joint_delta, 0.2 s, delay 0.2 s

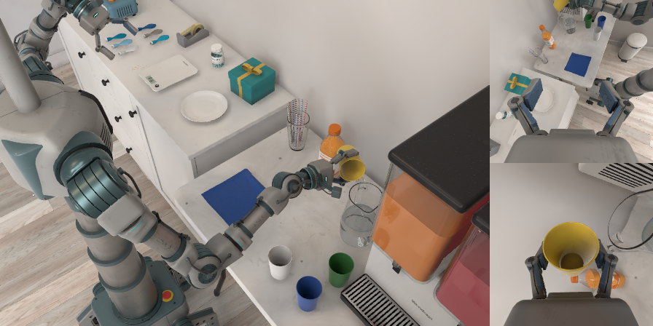R joints 19 21 -9 90 -16 -30 -68, 681 -352 305, 98 -17 -14, -18 -26 -95, 70. L joints 16 67 30 143 -66 84 -13, 300 239 558, 41 -66 -63, -91 -38 -19, 96. Torso joints 483. Base. Camera -34 -918 1318, 35 56 -75, 82 -57 -5

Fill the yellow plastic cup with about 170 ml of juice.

R443637439599568436426489 L500501499500500499501500 B500500500
